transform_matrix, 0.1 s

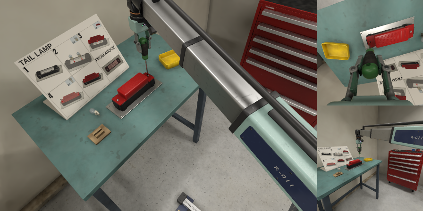R 859 -239 220, 0 0 -100, 21 98 0, 32. Base. Camera 298 238 733, 46 -43 -78, -74 -67 -7
matrix: -0.977 0.212 0.002 0.859 0.212 0.977 0.000 -0.239 -0.002 0.000 -1.000 0.220; gripper: 0.032
base: 0.000 0.000 0.000

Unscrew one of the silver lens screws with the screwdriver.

matrix: -0.925 -0.379 0.001 0.860 -0.379 0.925 0.001 -0.239 -0.002 0.000 -1.000 0.218; gripper: 0.018
